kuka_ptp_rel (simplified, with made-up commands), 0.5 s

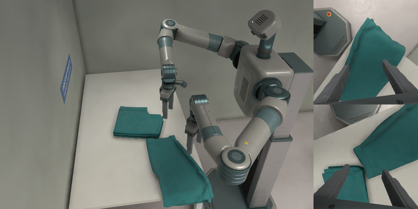R joints 105 21 -107 114 -82 74 -64, 508 -40 1049, 0 0 -100, 44 90 0, 80. L joints 87 54 -85 140 91 -93 46, 408 234 1049, 0 0 -100, 65 76 0, 80. Torso joints 787. Base. Camera 653 1152 2007, -5 -80 -60, -100 7 -1

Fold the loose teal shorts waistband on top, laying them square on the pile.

R: PTP_REL {A1 -5.45, A2 -10.94, A3 1.05, A4 -16.91, A5 -0.64, A6 0.76, A7 -17.42}
L: PTP_REL {A1 -3.86, A2 -3.73, A3 -3.60, A4 2.40, A5 -6.64, A6 1.76, A7 24.66}
